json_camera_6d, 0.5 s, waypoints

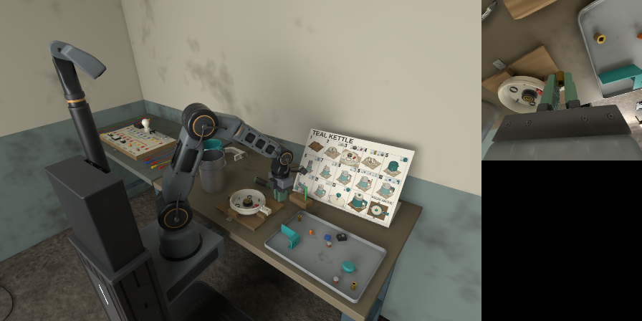R 160 144 1074, 6 88 48, 49 39 -78, 12. Base. Camera 736, -6 -88 -47
{"arm": {"position": [0.160, 0.144, 1.074], "rotation": [0.871, -0.280, 0.403, 0.487, 0.390, -0.782], "gripper": 0.012}, "base": [0.000, 0.000, 0.000]}

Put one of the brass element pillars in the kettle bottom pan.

{"arm": {"position": [0.074, 0.135, 1.147], "rotation": [0.951, -0.191, 0.242, 0.304, 0.441, -0.845], "gripper": 0.000}, "base": [0.000, 0.000, 0.000]}
